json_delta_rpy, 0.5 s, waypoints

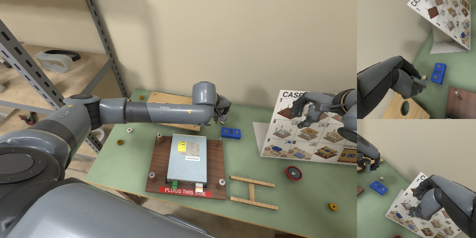R 543 -238 1083, -2 -1 -100, 98 22 -2, 30, tips 17 24 123, 26 70 124, 6 70 125, -13 40 67. L 575 4 947, 2 -1 -100, -87 48 -2, 11, tips 17 -32 123, 25 -62 124, 6 -58 125, -13 -41 57. Base. Camera 120 25 1494, 56 20 -80, 34 -94 0

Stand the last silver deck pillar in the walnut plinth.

{"right": {"position": {"x": -0.4, "y": 0.1, "z": 0.7}, "rotation": {"roll": -0.1, "pitch": -0.1, "yaw": 0.0}, "thumb": {"thumb_x": 0.4, "thumb_y": 0.0, "thumb_z": 0.0}, "index": {"index_x": 0.3, "index_y": -0.8, "index_z": 0.0}, "middle": {"middle_x": 0.0, "middle_y": -0.1, "middle_z": 0.0}, "ring": {"ring_x": -0.2, "ring_y": 0.1, "ring_z": -0.2}}, "left": {"position": {"x": -93.7, "y": -19.9, "z": 37.4}, "rotation": {"roll": -0.4, "pitch": -0.1, "yaw": -11.2}, "grip": 0.00, "thumb": {"thumb_x": 1.9, "thumb_y": -22.7, "thumb_z": -8.2}, "index": {"index_x": -1.0, "index_y": 11.8, "index_z": -4.0}, "middle": {"middle_x": 0.0, "middle_y": 11.8, "middle_z": -5.4}, "ring": {"ring_x": 0.1, "ring_y": -0.1, "ring_z": -0.2}}, "base": {"forward": -0.1, "left": 0.0, "turn_left": 0.0}}
